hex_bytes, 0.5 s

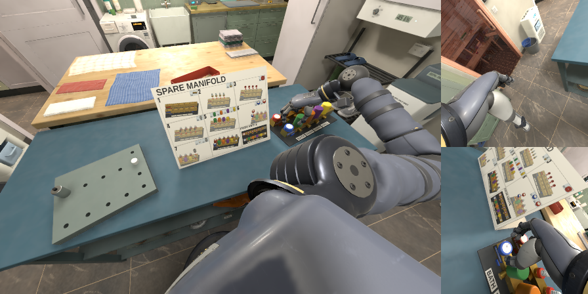R 304 426 468, 0 100 0, -93 0 36, 45, tips 15 17 125, 23 77 125, 7 77 125, -10 40 66, -21 39 59. L -568 286 -297, 0 100 0, 96 0 -27, 96, tips 15 12 123, 21 -106 124, 4 -106 125, -13 -107 122, -28 -104 102. Base. Head -45 52. Camera 526, 0 79 61, 100 0 0

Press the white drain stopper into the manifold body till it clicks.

A27A6B5958007FE781B3980287A7E78007A87F47FF7A87F48007FE7F4800800800800800800800800800000800800800800800800800800800800800800800800800800800800800800
